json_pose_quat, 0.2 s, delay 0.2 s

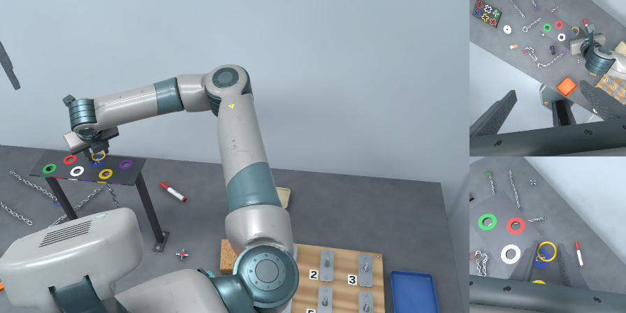R 748 -86 370, 51 3 -86, 6 -100 0, 38. L 594 76 743, 0 0 -100, 0 -100 0, 128. Base. Camera -248 -68 1199, 65 -29 -70, -48 -87 -8
{"right": {"position": [0.748, -0.086, 0.370], "rotation": [0.006, -0.963, -0.027, -0.267], "gripper": 0.038}, "left": {"position": [0.594, 0.076, 0.743], "rotation": [0.001, -1.000, -0.001, 0.001], "gripper": 0.128}, "base": [0.000, 0.000, 0.000]}

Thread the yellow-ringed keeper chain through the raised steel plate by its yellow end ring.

{"right": {"gripper": 0.000}, "left": {"rotation": [0.001, -1.000, -0.001, 0.000]}}
